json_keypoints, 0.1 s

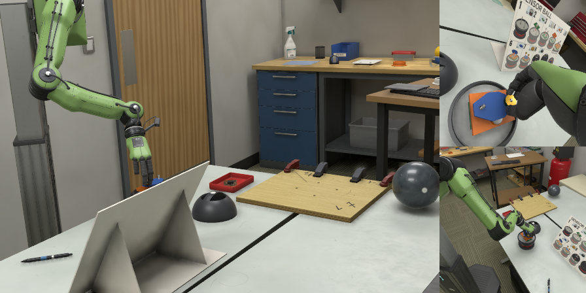R 266 -500 882, 1 -1 -100, 3 -100 1, 17, tips 12 31 124, 24 62 125, 7 62 125, -10 42 56. Base. Camera 134 -2298 1446, 20 95 -25, 97 -22 -5
{"arm": {"points": [264.1, -499.5, 1002.2, 265.1, -482.1, 882.0, 266.3, -518.6, 882.3], "thumb": [11.9, 30.6, 123.8], "index": [23.9, 62.3, 124.8], "middle": [6.6, 61.9, 125.1], "ring": [-10.4, 42.4, 56.3]}, "base": [0.0, 0.0, 0.000]}

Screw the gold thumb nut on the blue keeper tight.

{"arm": {"points": [265.6, -498.9, 1002.9, 266.8, -490.0, 882.8, 266.0, -511.3, 883.1], "thumb": [16.6, 43.5, 119.8], "index": [22.9, 57.4, 123.4], "middle": [6.2, 55.5, 122.1], "ring": [-10.4, 43.0, 55.8]}, "base": [0.0, -0.2, 0.000]}
